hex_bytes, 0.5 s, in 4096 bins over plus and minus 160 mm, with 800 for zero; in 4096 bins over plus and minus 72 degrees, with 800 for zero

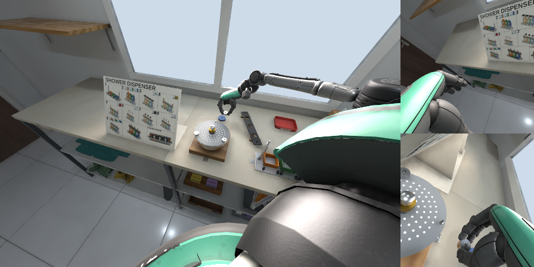R 136 421 554, 0 100 1, -88 0 47, 13, tips 14 30 124, 23 57 125, 6 60 125, -10 43 56, -22 42 51. L -361 165 127, 0 100 0, 53 0 -85, 96, tips 15 12 123, 21 -106 124, 4 -106 125, -13 -107 122, -28 -104 102. Base. Head -32 45. Camera 556, 1 72 69, 100 -2 0

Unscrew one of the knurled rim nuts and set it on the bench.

6BF746C8980680682CFFC7FB82C7E48097EC7F58007F57EF800800800800800800800800800800800800000800800800800800800800800800800800800800800800800800800800800
